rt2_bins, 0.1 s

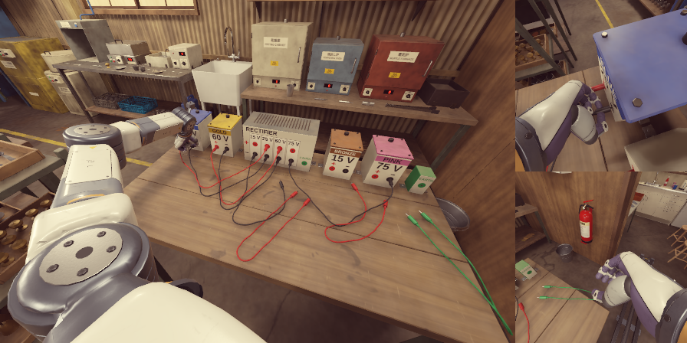R 524 -289 303, 42 28 -86, 55 -84 0, 22, tips 15 29 124, 21 65 126, 4 65 125, -12 66 122, -28 68 109. L 521 760 36, 50 -7 -87, 38 -88 29, 0, tips 16 -36 106, 18 -57 108, 6 -45 63, -10 -43 56, -22 -42 51. Base. Head 39 41. Camera 114 52 545, 59 47 -66, 62 -78 0

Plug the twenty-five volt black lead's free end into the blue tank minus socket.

0 128 128 128 128 128 128 198 128 128 128 128 128 128 128 128 128 128 128 128 128 128 128 130 128 128 128 128 128 255 128 128 128 128 128 128 128 128 128 128 128 128 128 128 128 128 128 128 128 128
